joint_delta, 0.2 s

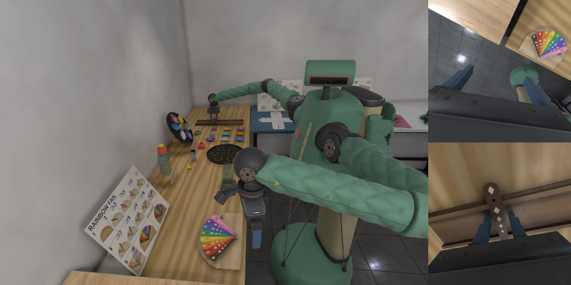R joints 75 91 -91 70 -84 75 -98, 537 -1000 26, 0 0 -100, -97 23 0, 38. L joints 9 99 9 112 106 -103 23, 556 613 383, 0 0 -100, 0 -100 0, 110. Torso joints 601. Base. Camera 668 1115 934, -5 -88 -47, -99 9 -7

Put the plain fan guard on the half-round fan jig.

R500499501499500502500496 B500500500
